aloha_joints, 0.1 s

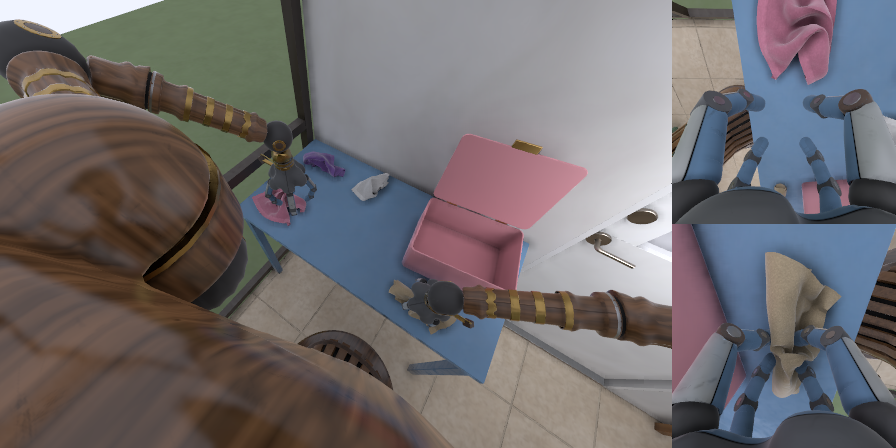R joints 31 77 -135 127 35 -71 -19, 435 -84 829, 24 0 -97, -69 71 -17, 36, tips 0 -28 178, 26 1 178, 0 27 178, -27 -1 178. L joints 84 101 -124 124 79 -56 -94, 450 489 969, 0 0 -100, 70 71 0, 80, tips 0 50 179, 49 0 179, 0 -50 178, -50 0 179. Torso joints 458. Base. Head 35 58. Camera 92 42 1684, 43 30 -85, 57 -82 0
[1.459, 1.755, -2.165, 2.171, 1.373, -0.978, -1.636, 0.41, 0.000, 0.050, 0.179, 0.049, 0.000, 0.179, 0.000, -0.050, 0.178, -0.050, 0.000, 0.179, 0.539, 1.345, -2.363, 2.215, 0.608, -1.234, -0.328, 0.18, 0.000, -0.028, 0.178, 0.026, 0.001, 0.178, 0.000, 0.027, 0.178, -0.027, -0.001, 0.178, 0.458, 0.000, 0.000, 0.000, 0.612, 1.012]

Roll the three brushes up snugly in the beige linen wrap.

[1.459, 1.755, -2.165, 2.171, 1.372, -0.978, -1.635, 0.41, 0.000, 0.050, 0.179, 0.049, 0.000, 0.178, 0.000, -0.049, 0.178, -0.050, 0.000, 0.178, 0.540, 1.364, -2.346, 2.228, 0.652, -1.231, -0.343, 0.17, 0.000, -0.027, 0.178, 0.023, 0.000, 0.177, 0.000, 0.026, 0.177, -0.025, 0.000, 0.177, 0.458, 0.000, 0.000, 0.000, 0.611, 1.012]
